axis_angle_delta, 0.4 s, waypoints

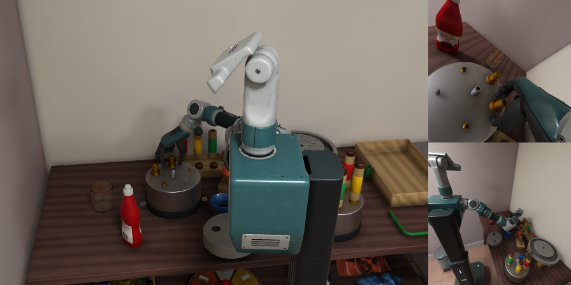R 306 -643 951, 0 1 -100, 99 16 1, 39, tips 15 20 124, 24 74 125, 6 74 126, -10 40 66, -21 39 60. Base. Camera 128 1001 2010, 1 -86 -51, -100 -2 1

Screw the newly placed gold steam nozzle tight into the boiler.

position: 0.2 0.1 -0.1; rotation: -0.01 0.00 1.00 43.0; gripper: 3.6; thumb: 0.0 0.3 0.0; index: 0.0 -0.3 0.0; middle: 0.0 -0.4 0.0; ring: 0.0 0.0 0.0; little: 0.0 0.0 0.0
base: 0.0 0.0 0.0
